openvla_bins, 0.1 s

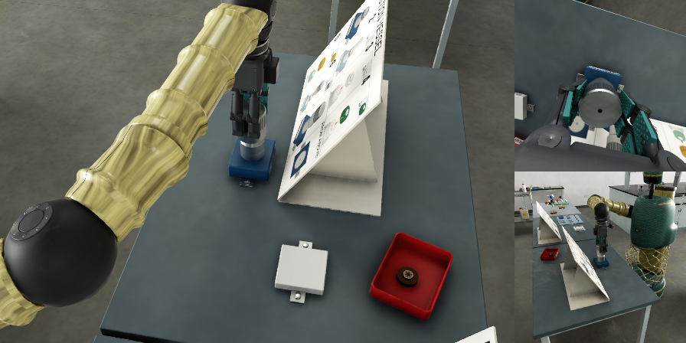R -13 -101 1032, 0 70 72, 21 -70 68, 56. Base. Camera 794, 0 -70 -72

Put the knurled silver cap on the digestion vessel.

128 129 129 128 128 128 104 128 128 128
